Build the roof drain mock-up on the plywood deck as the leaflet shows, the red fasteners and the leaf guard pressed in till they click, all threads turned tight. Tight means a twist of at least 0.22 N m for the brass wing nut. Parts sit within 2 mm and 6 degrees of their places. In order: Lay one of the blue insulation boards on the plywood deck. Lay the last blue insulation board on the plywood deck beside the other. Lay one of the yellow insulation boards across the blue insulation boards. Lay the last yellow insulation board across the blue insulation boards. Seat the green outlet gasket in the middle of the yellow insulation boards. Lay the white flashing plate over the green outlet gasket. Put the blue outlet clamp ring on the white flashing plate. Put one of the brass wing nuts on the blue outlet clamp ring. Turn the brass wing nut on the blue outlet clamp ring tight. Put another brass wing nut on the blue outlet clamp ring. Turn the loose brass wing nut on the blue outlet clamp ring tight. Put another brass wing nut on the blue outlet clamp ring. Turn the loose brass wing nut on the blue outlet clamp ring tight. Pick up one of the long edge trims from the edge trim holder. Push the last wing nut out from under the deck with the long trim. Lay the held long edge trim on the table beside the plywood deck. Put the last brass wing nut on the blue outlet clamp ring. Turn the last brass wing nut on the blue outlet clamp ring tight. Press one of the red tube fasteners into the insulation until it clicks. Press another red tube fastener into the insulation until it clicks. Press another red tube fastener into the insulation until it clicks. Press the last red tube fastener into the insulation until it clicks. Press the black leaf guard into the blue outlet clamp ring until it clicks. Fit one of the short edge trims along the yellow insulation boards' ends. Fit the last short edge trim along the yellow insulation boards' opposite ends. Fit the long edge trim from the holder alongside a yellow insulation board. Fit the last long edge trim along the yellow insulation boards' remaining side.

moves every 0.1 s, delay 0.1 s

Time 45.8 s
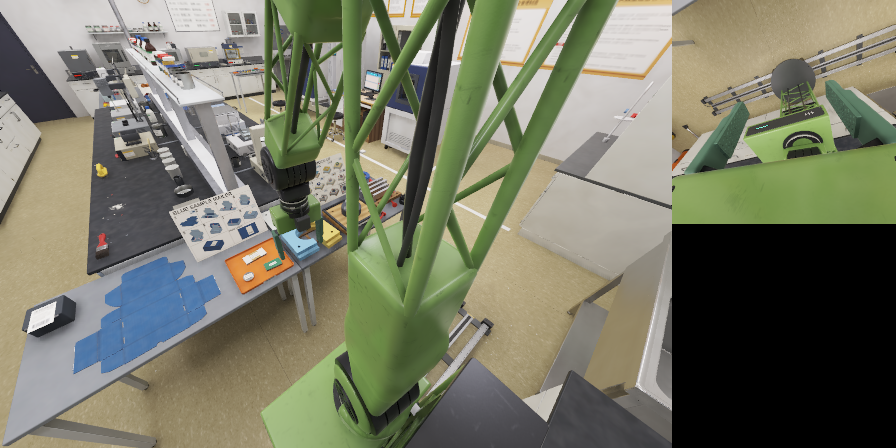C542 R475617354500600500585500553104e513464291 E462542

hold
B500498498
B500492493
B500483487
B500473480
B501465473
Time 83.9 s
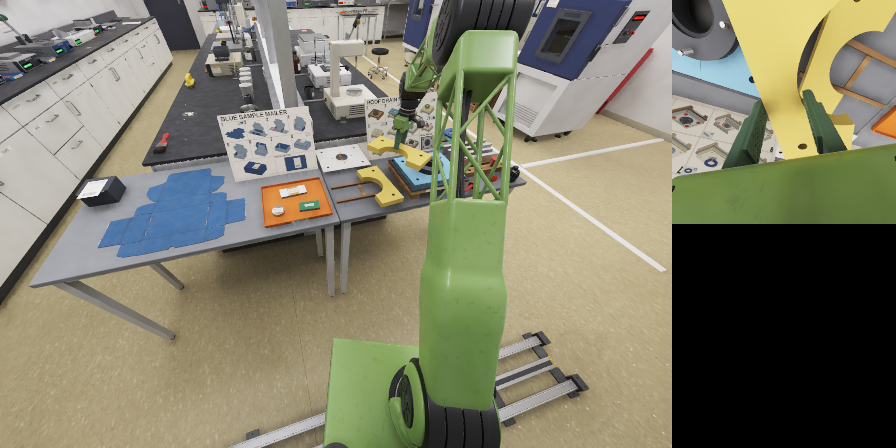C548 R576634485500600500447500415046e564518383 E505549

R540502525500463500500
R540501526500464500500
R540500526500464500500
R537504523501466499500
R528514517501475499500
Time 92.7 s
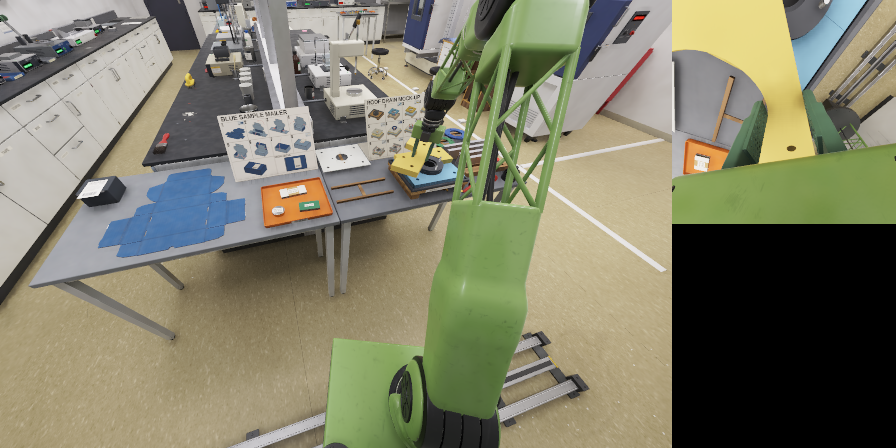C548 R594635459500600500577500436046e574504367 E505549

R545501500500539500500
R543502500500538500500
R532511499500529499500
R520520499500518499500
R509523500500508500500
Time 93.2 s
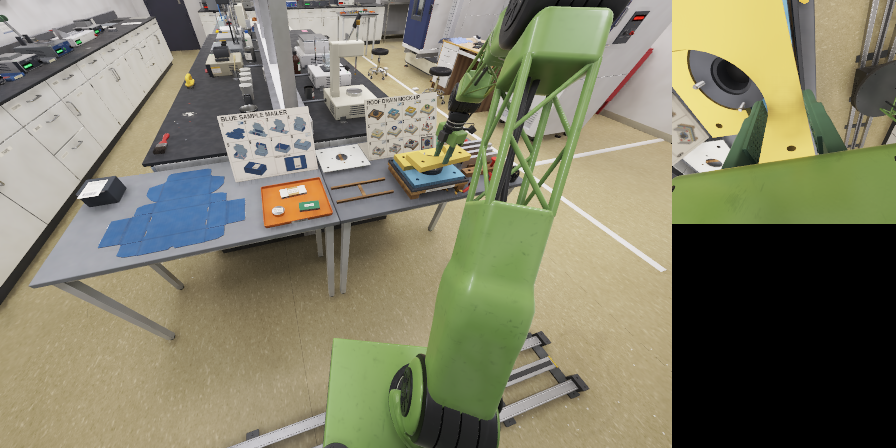C548 R613639458500600499528500404046e585509369 E505549

R503520500
R500511500
hold
hold
hold
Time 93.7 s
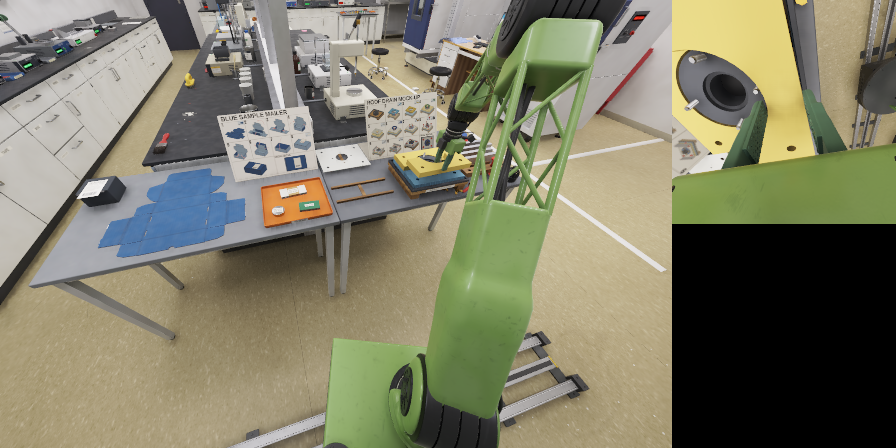C548 R614645458500600500527500404046e586511371 E505549

hold
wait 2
R500508499503502501500
R500515498505503502500
R501516499
R500515500501500501500
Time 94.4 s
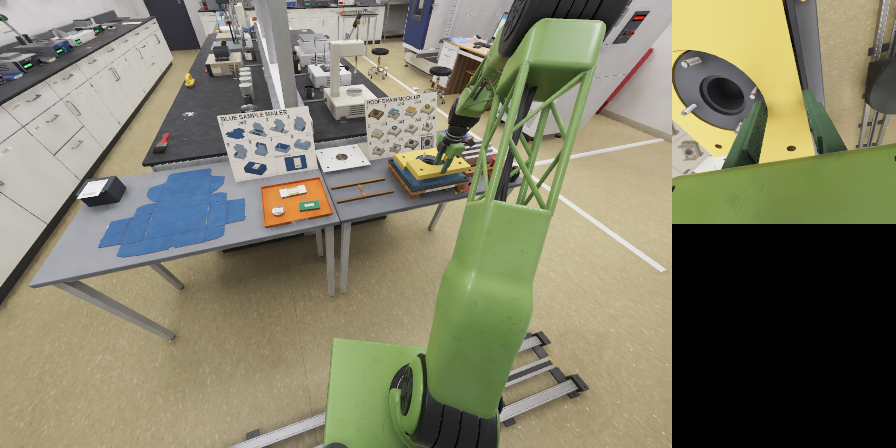C548 R614650458498600504524504403046e588512371 E505549

R500514501
R500512501
R499508502
R499505502
hold
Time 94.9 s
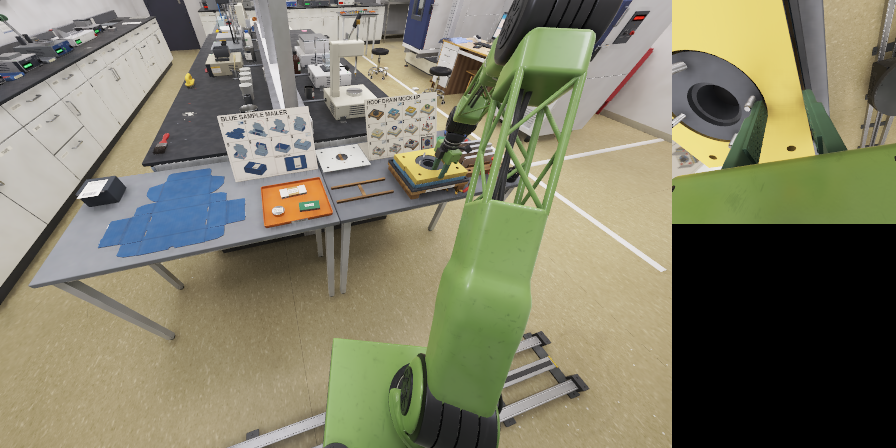C549 R614655458498600504524504403046e588515374 E505549

hold
hold
R500501501
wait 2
R500501500500500500510
R500501500500500500506
hold
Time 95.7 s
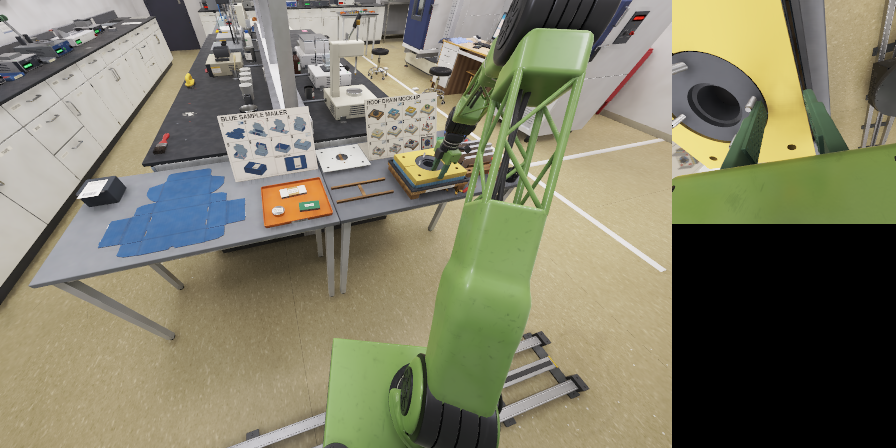C548 R614655459498600504524505403052e588515374 E505549

hold
R499500501
R499493501
R500483500
R501474499
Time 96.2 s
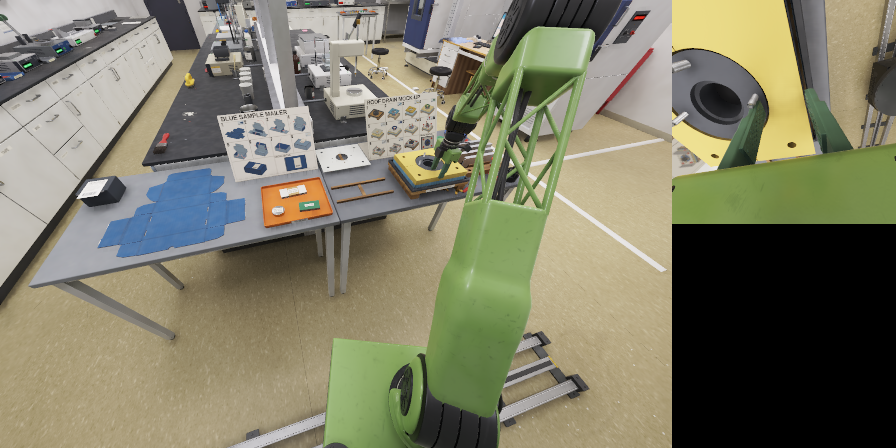C549 R614652459498600504524505403052e588513373 E505549

R500472500
R500476500
R500483500
R500492500
hold
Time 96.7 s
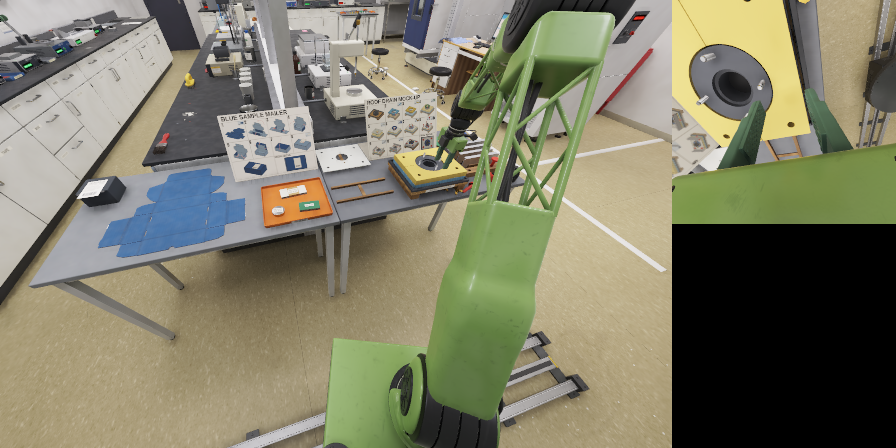C548 R614641459498600504524505403052e586509368 E505549

hold
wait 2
B501499500
B502496502
B504489505
B507481509
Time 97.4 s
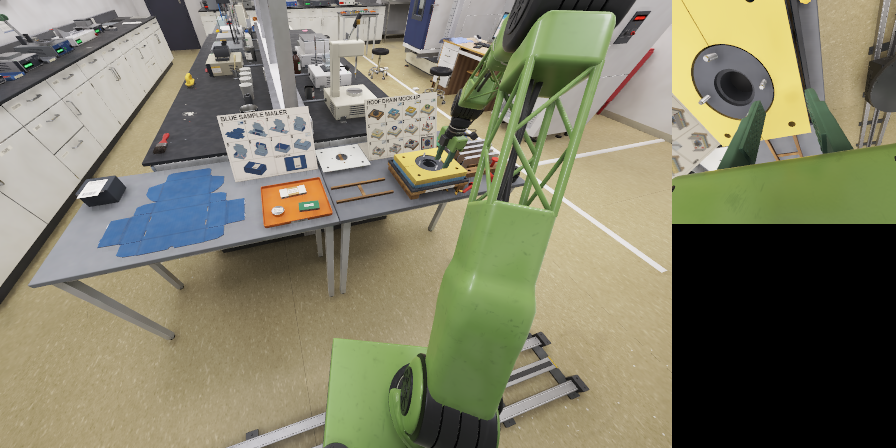C548 R614641459498600504524505403052e587509368 E505549

B510473513
B512466517
B514459521
B516453523
B517447525
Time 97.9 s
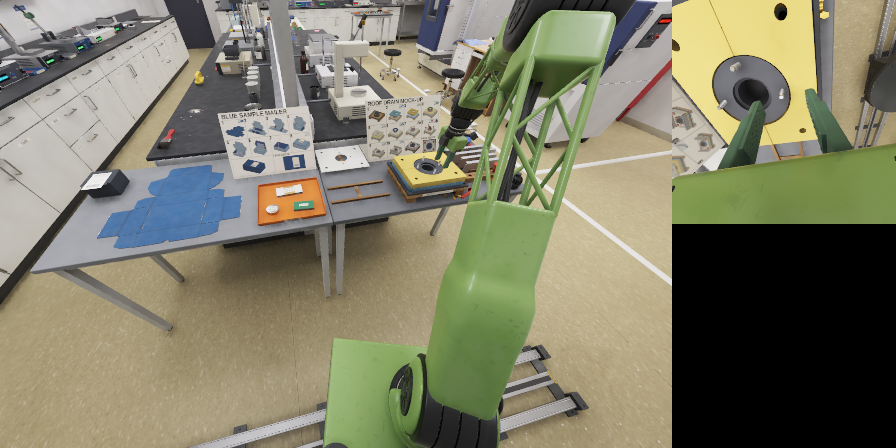C548 R614641459498600504524505403052e586509368 E505549

B517443527
B517439530
B516437531
B515435531
B514434531
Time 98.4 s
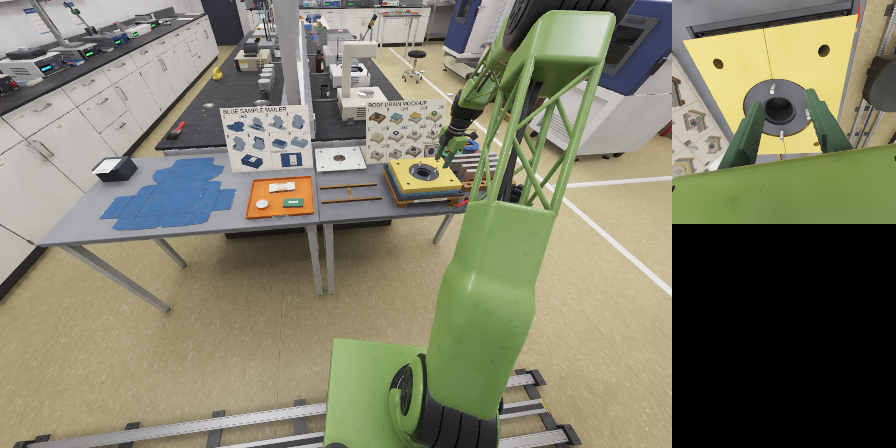C548 R614641459498600504524505403052e586509368 E505549

B512435530
B509437529
B508440528
B507443527
B504448524
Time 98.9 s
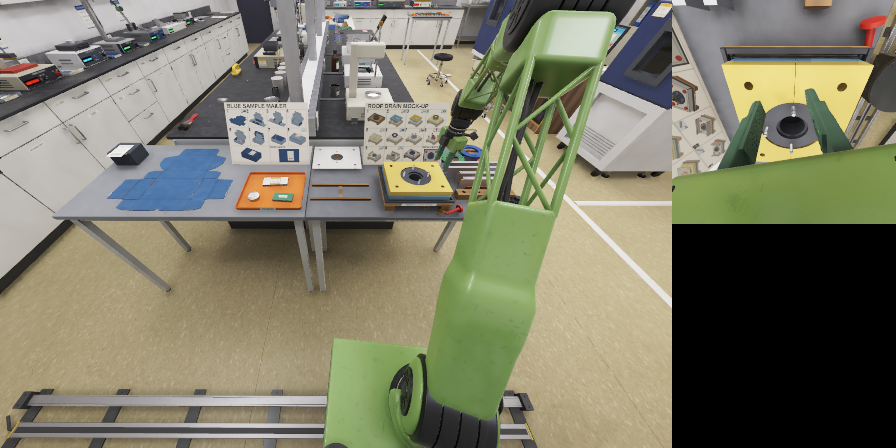C549 R614641459498600504524504403052e586509368 E505549

B503455521
B502462518
B501469515
B501476511
B500485507
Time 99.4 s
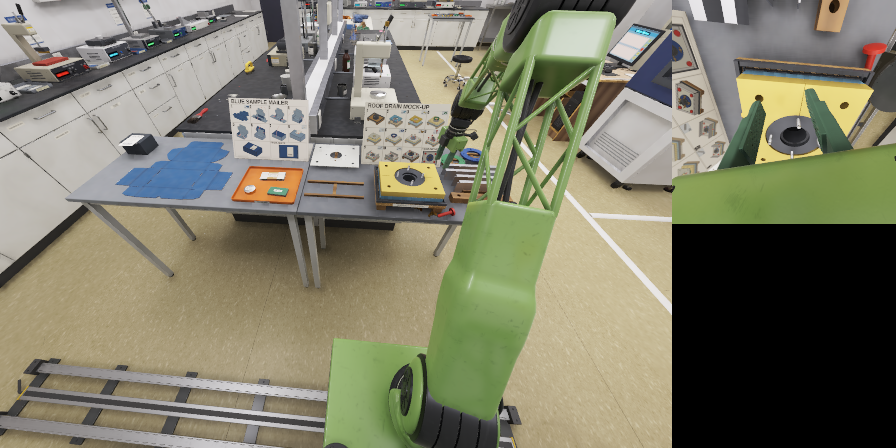C549 R614641459498600504524505403052e586509368 E505549

B500493503
hold
hold
hold
hold
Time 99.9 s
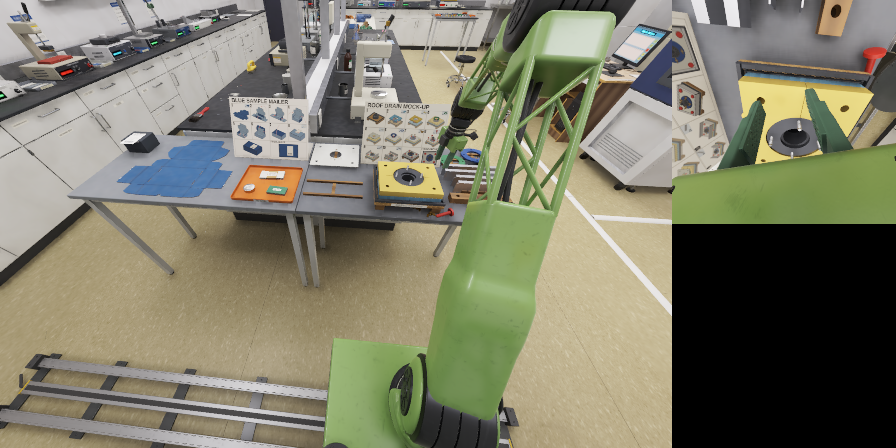C549 R614641459498600504524505403052e586509368 E505549

hold
hold
R507503509500494500486
R516506520500487499500
R526511533499480499500
R532512541499475499500
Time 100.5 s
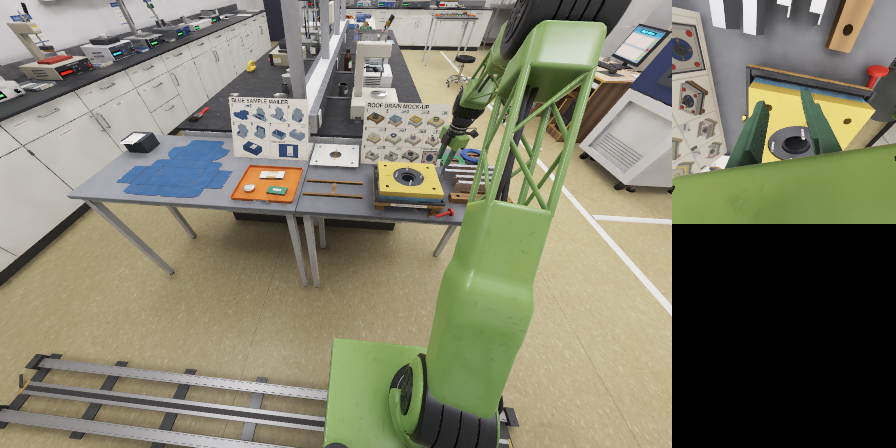C548 R620643467498600503541504409038e590515374 E505549

R537515546500472499500
R539515548500470498500
R539515549500470498500
R538516549500470499500
R536514545500472499500
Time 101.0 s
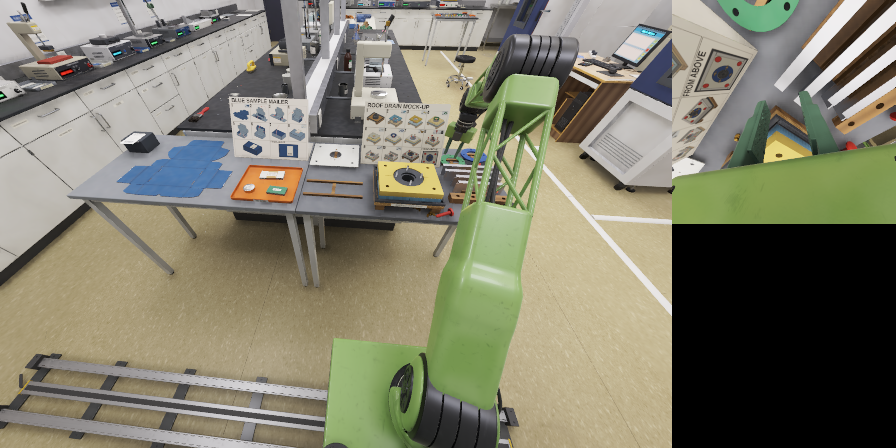C549 R641651492499600501583502444038e603543392 E505549

R534514541500474499500
R529512537500477499500
R525511531500481499500
R521509527501483499500
R517507522501487499500
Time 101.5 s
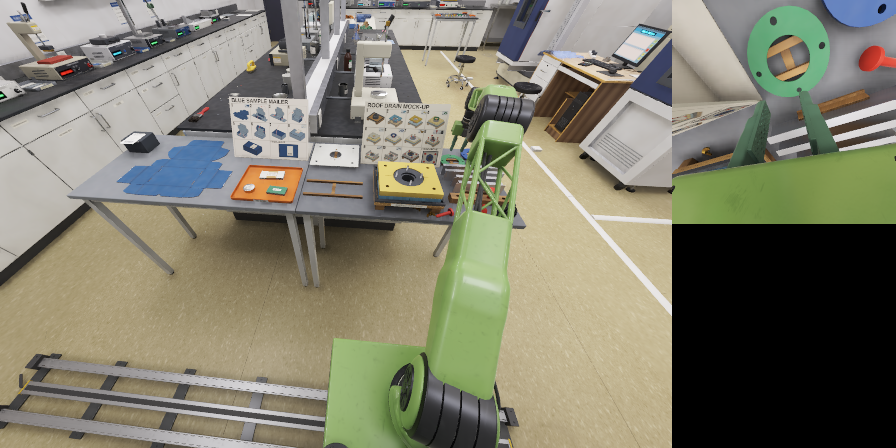C548 R656657511500600500598500482038e612575405 E505549

R512505516500491500500
R506502508500495500500
hold
hold
hold
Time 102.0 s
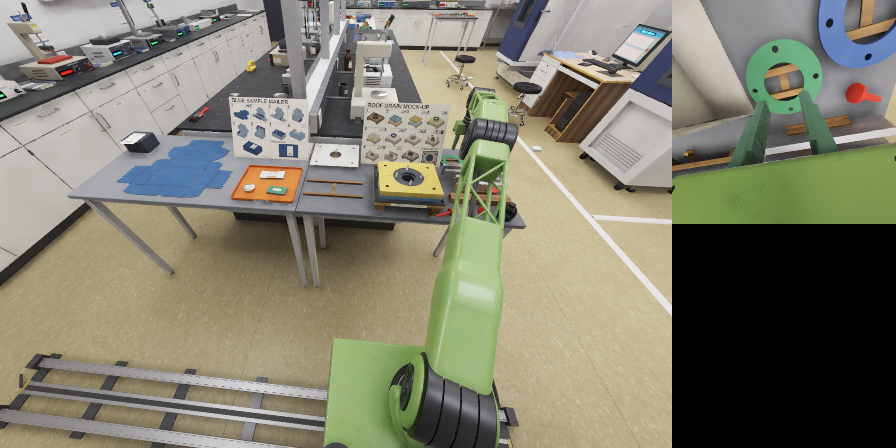C548 R659658515500600500600500491038e614587409 E505549

hold
hold
hold
R500502500
R500510500
R500519500
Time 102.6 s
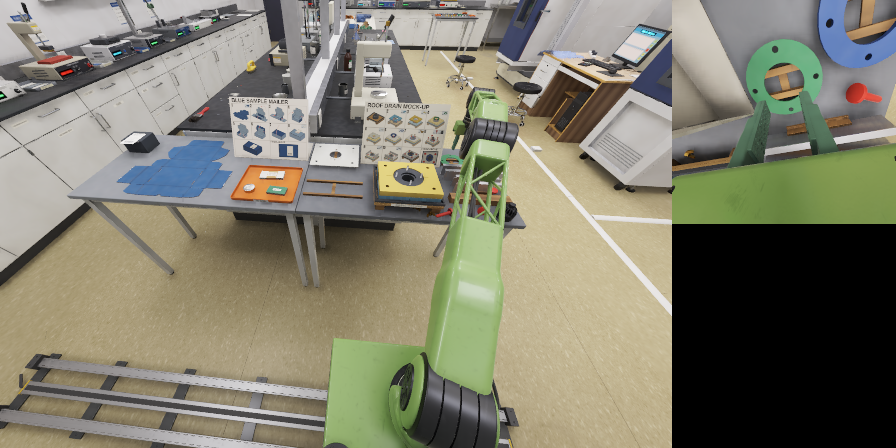C548 R659659515500600500600500490038e614587409 E505549

R500527500
R500529500
R500526500
R500520500
R500514500
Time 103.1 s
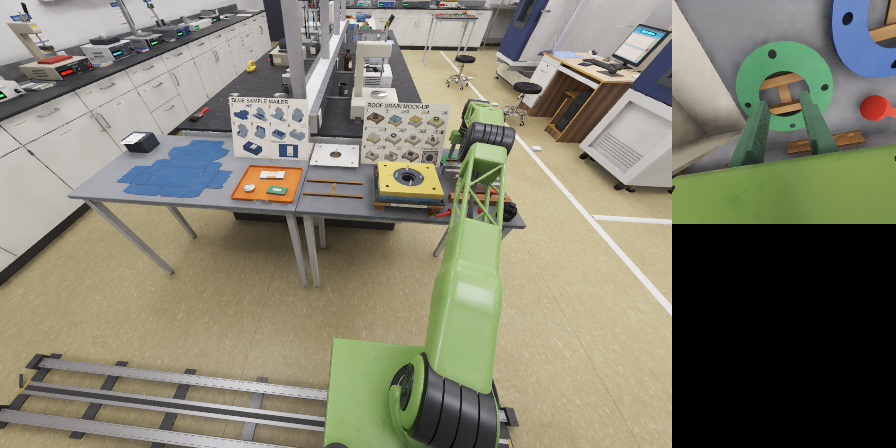C549 R659672515500600500600500490038e615591410 E505549

R500512500
R500506500
R500501500500500500525
R500498500
hold
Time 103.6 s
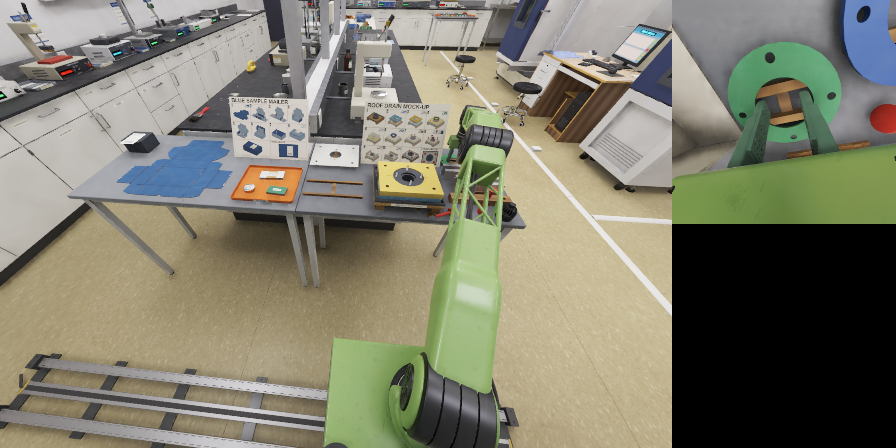C548 R659676515500600500600500490048e615593410 E505549

hold
R500498500
R500492500
R500486500
R500490500
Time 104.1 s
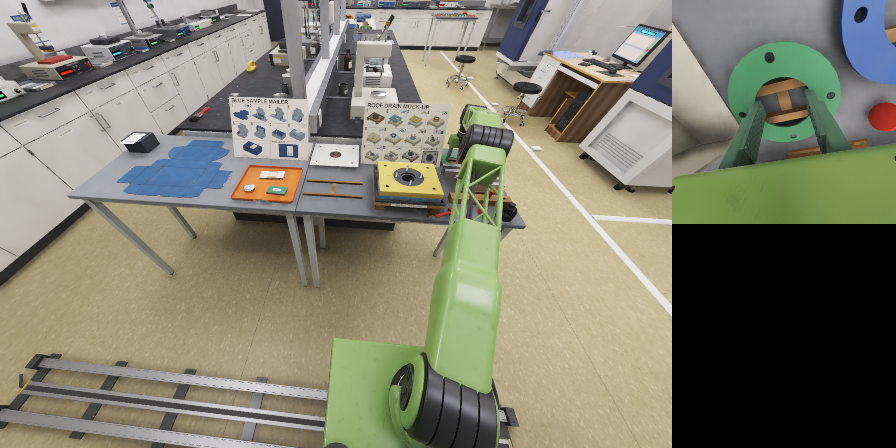C549 R659674515500600500600500490052e615591410 E505549

R500497500
hold
hold
hold
hold
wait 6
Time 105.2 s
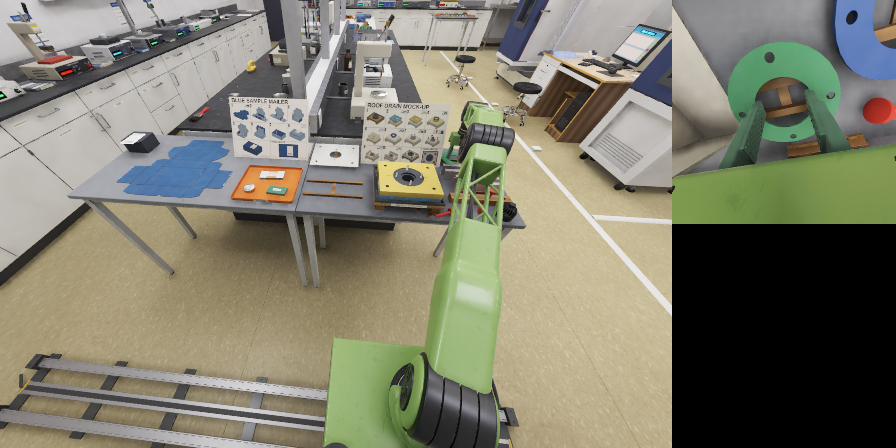C549 R659672515500600500600500490052e615591410 E505549

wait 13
R506488499
R511474499
R510456499
R504446498
R496449492
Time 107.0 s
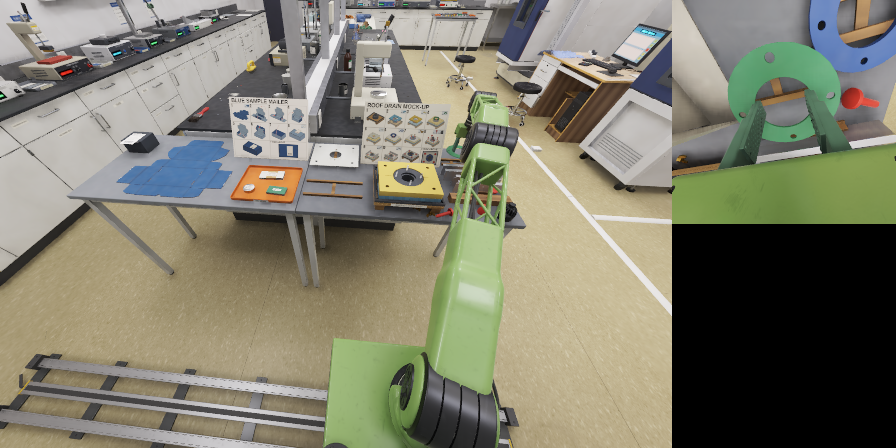C549 R662655514500600500600500490052e616589408 E505549

R490460487
R486467484
R482479480
R478491476
R476497474
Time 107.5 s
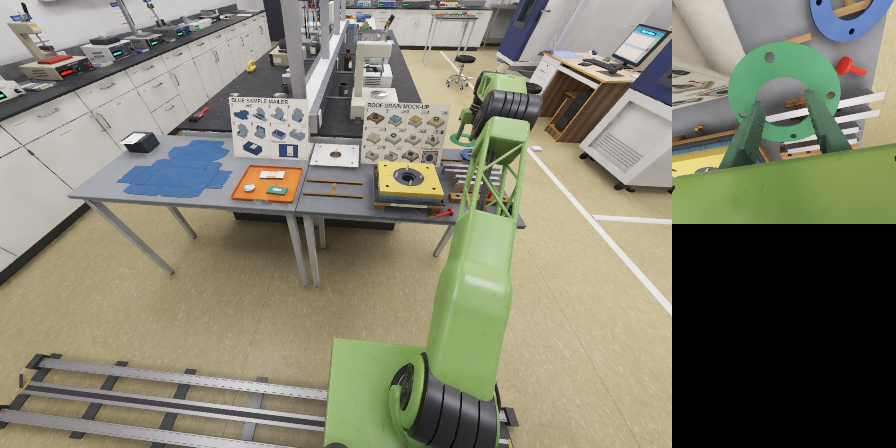C548 R654641505500600500600500490052e610560399 E505549

R474497471
R468497465
R462498460
R458499456
R456499453
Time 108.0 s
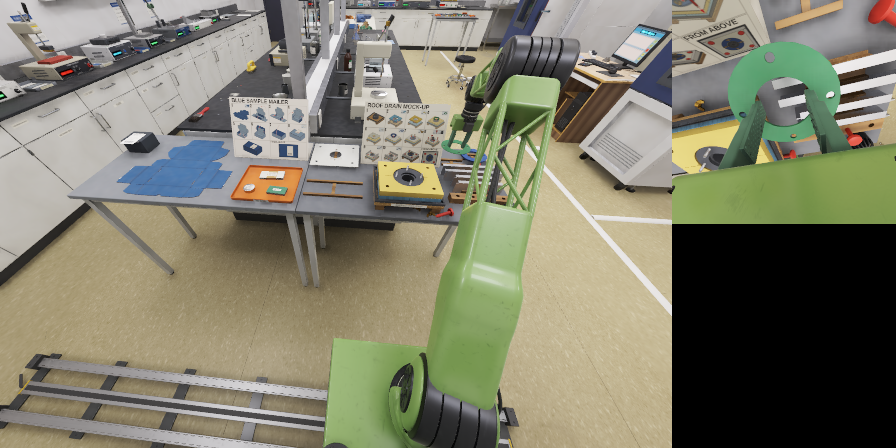C549 R636640485500600500600500490052e598531385 E505549

R453498453
R450499455
R446500460
R442499466
R439499473
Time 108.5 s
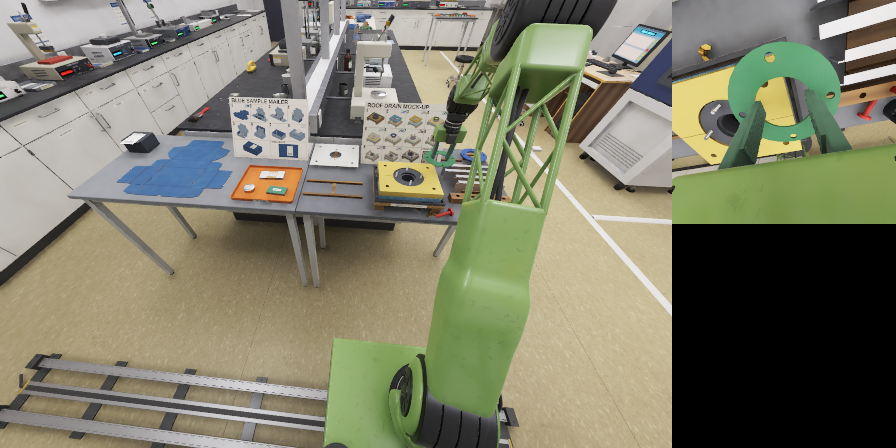C548 R607640462500600500600500490052e582510371 E505549

R438500478
R444501483
R454503486
R473509492
R489515497
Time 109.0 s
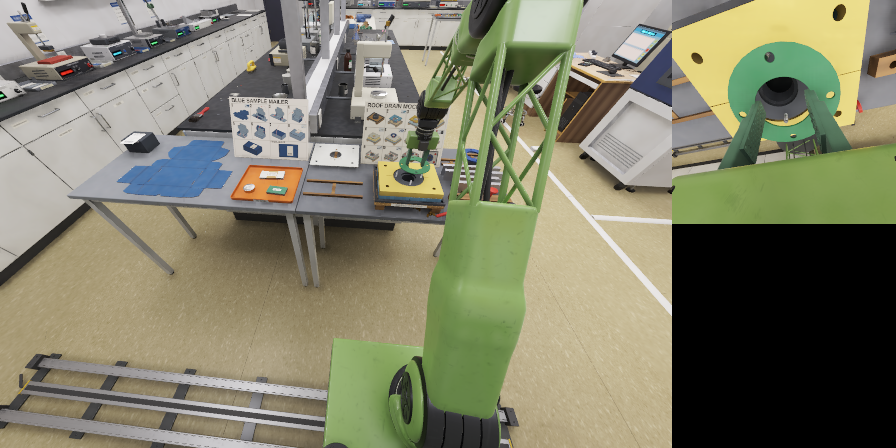C548 R581642454500600500600500490052e568503367 E505549

R498513500
hold
hold
hold
hold
hold
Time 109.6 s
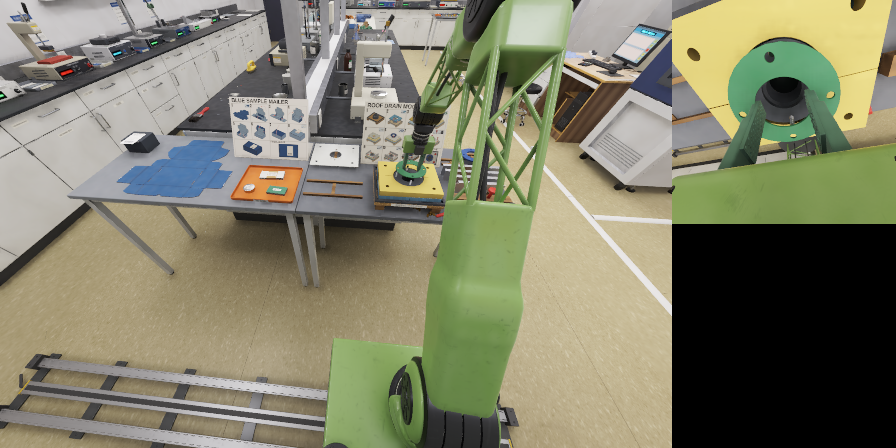C549 R581645453500600500600500490052e567505368 E505549

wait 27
R500501500
R500506500
R500512500
R501514501
R501512500
R500511500
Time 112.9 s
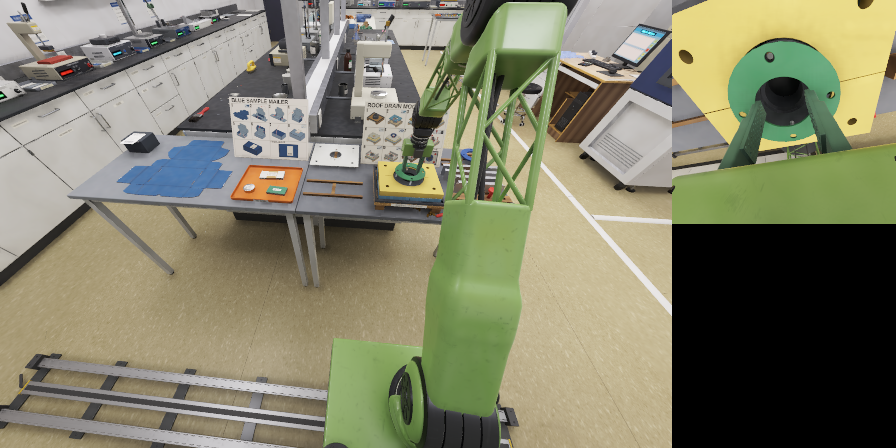C549 R581650453500600500600500490052e568507371 E505549

R500512500
R500511500
R500507499
R500503500
hold
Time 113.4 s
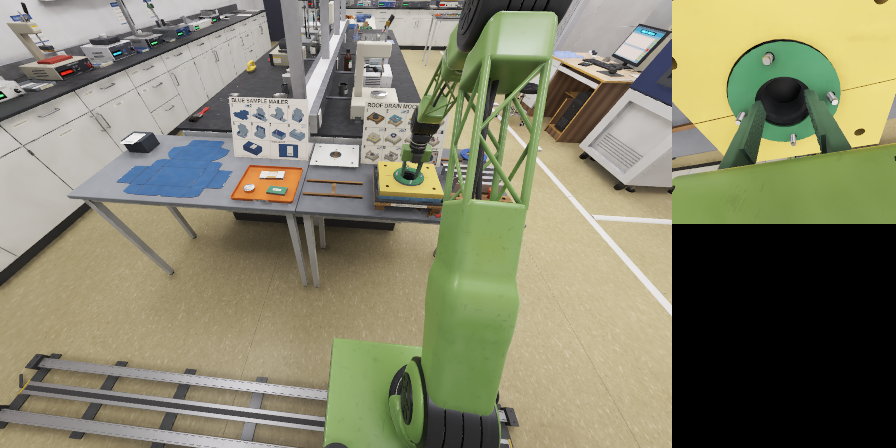C548 R581655453500600500600500490052e568509373 E505549

R500500500500499500490
R500500500500499500490
R500500500500500500490
hold
hold
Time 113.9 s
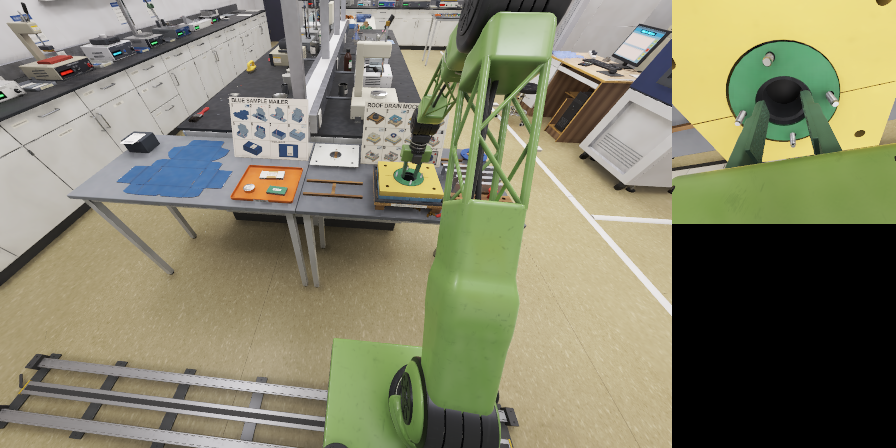C549 R581655453500600500600500491039e568509373 E505549

hold
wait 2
R500487500
R498474502500500500503
R487471512
R474479525
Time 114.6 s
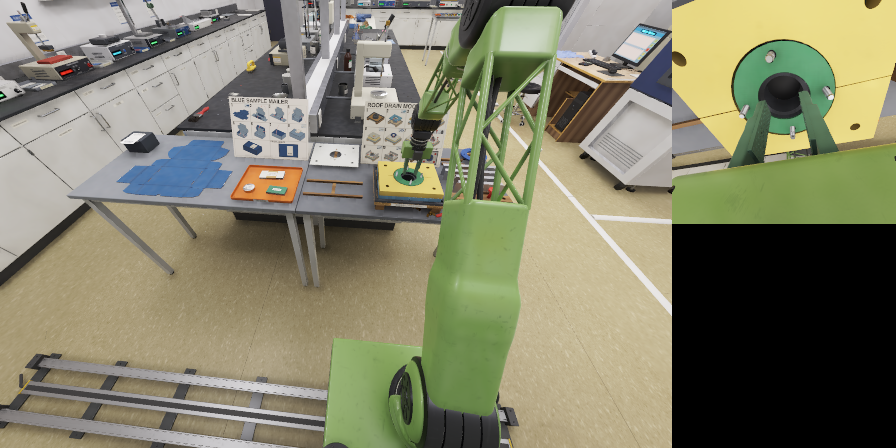C548 R580648454500600500600500491041e566506371 E505549

R462490537
R454496543
R451501547
R451501546
R452500546
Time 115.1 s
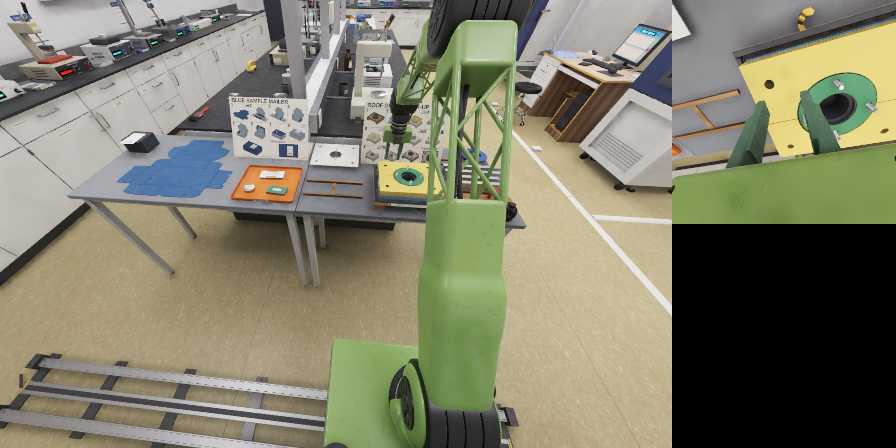C549 R558643476500600499600500491041e553517382 E505549

R451501547
R451501547
R451501547
R452501546
R452501546
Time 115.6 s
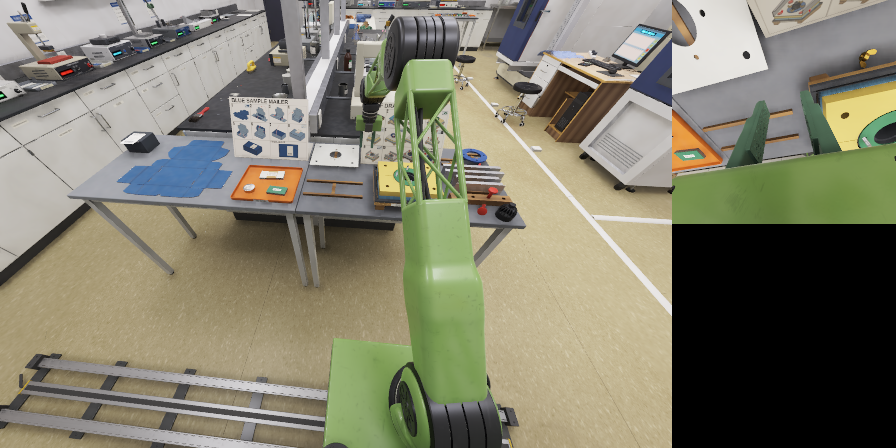C549 R531643501500600499600500491041e538537397 E505549

R454501544
R457501542
R463502536
R470504529
R475505525
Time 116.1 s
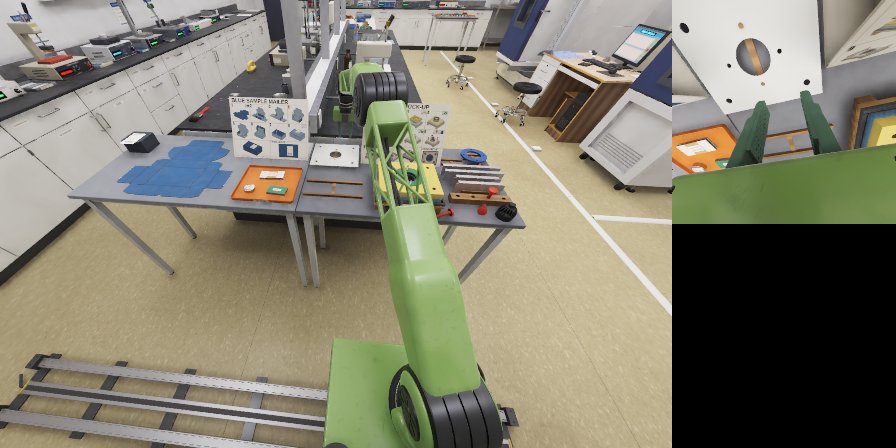C549 R509644523500600499600500491041e525565412 E505549

R478509523
R485523516
R492532509
R498529504
R500522501
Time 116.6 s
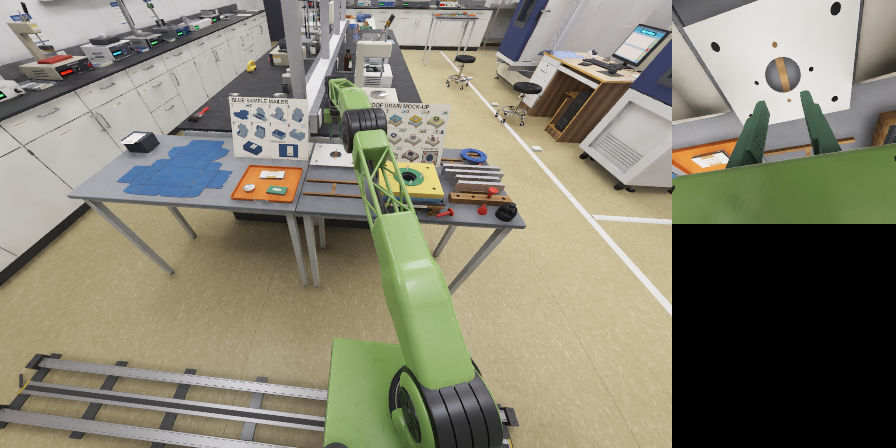C548 R500654531500600499600500491041e520585418 E505549

R501511500
R500502500
hold
hold
hold
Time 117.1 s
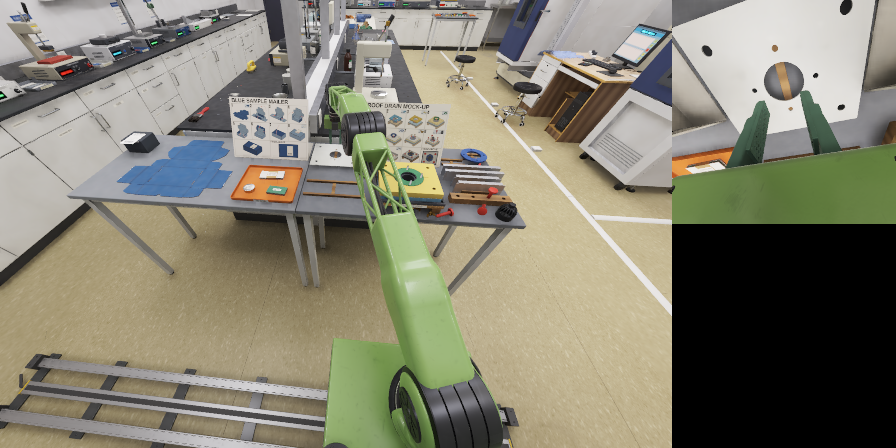C548 R500658532500600500600500491041e520585418 E505549

hold
hold
R500514500
R500529500
R500536501
R500531501
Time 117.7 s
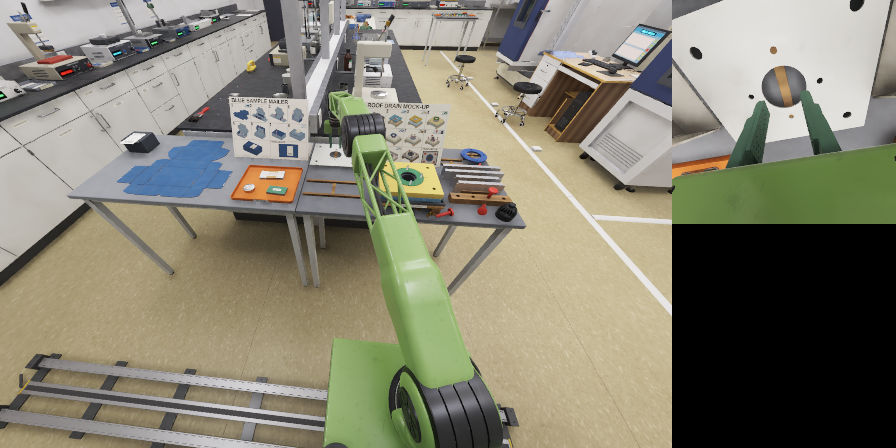C549 R500668532500600500600500491041e520588419 E505549

R500524500
R500518500
R500508500
R500502500500501500523
hold
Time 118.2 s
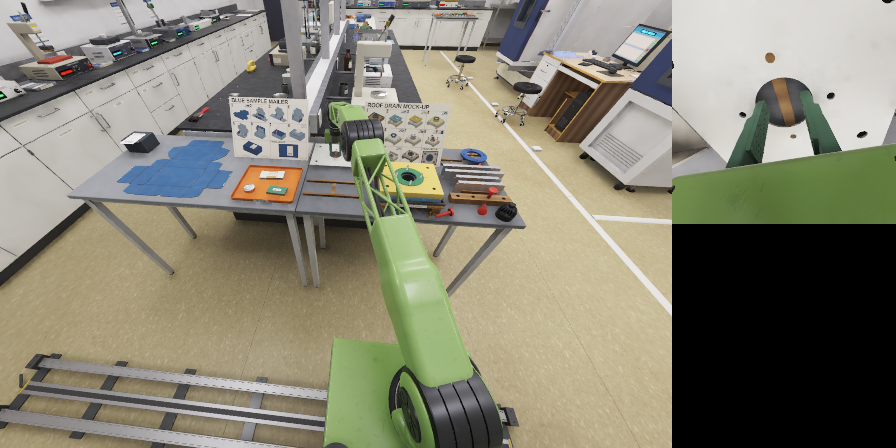C549 R500676532500600500600500490041e520591420 E505549

R500498500
hold
R500498500
R500492500
R500486500
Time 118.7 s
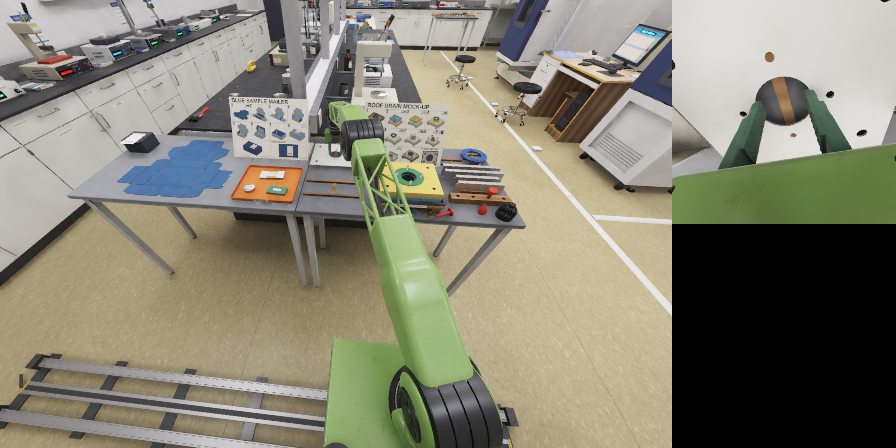C549 R500675532500600499600500490052e520591420 E505549

R500487500
hold
hold
hold
hold
hold
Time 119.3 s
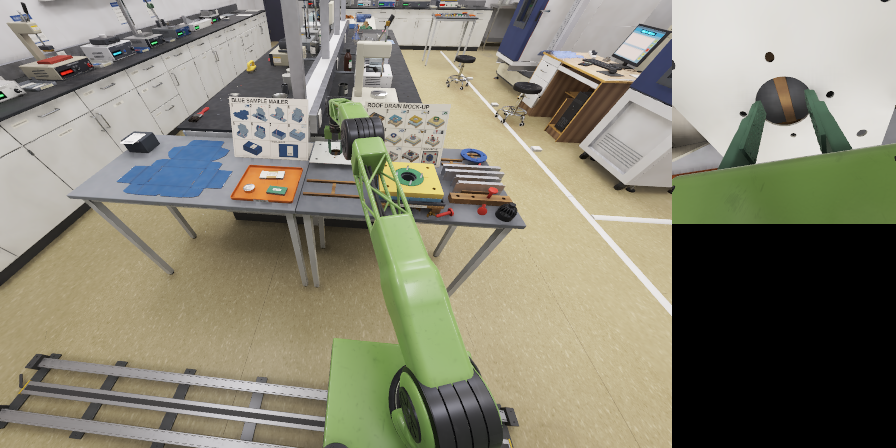C549 R500672532500600500600500490052e520590420 E505549

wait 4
R500497498
R499490490
R498481480
R497471471
R497467466
